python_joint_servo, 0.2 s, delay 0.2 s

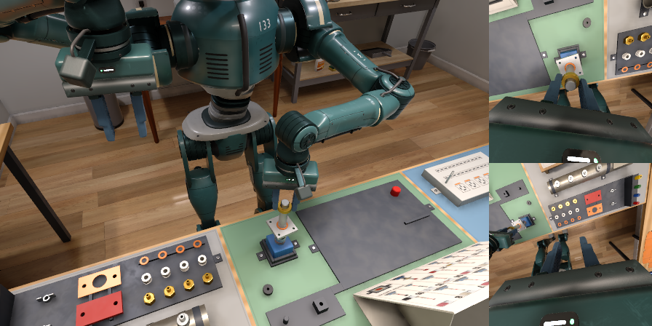R joints 139 53 -112 100 -61 106 48, 402 -286 1268, -1 -5 -100, -7 -100 5, 36. L joints 76 14 -81 94 -103 96 53, 427 -3 999, 0 -1 -100, -42 -91 1, 33. Torso joints 473. Base. Camera 812 -243 1539, -69 25 -68, 34 94 0
right.servo_j([2.431, 0.931, -1.955, 1.745, -1.062, 1.849, 0.845])
right.gripper.move(0.036)
left.servo_j([1.325, 0.252, -1.406, 1.649, -1.800, 1.679, 0.931])
left.gripper.move(0.033)
torso.move(0.473)
base.move(0.000, 0.000, 0.000)

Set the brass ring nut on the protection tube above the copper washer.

left.servo_j([1.248, 0.254, -1.468, 1.615, -1.881, 1.591, 0.908])
left.gripper.move(0.000)
